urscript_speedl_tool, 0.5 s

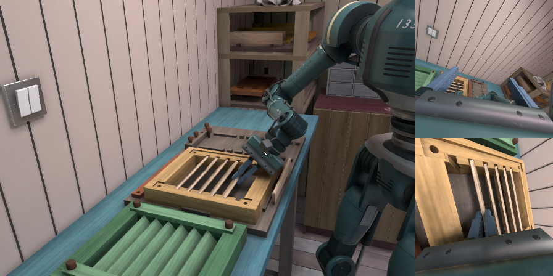R 69 472 844, -69 72 -3, -69 -66 30, 8. L 280 -45 700, -75 18 63, 55 -35 76, 110. Base. Camera 529, -1 38 92, 100 4 0

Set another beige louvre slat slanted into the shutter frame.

speedl(in_tool([-0.001, 0.000, 0.001, 0.00, 0.00, 0.00]), a=5) # right
rq_move(203) # right
speedl(in_tool([0.000, 0.000, 0.000, 0.00, 0.00, 0.00]), a=5) # left
rq_move(0) # left
set_base([0.000, 0.000, 0.000])
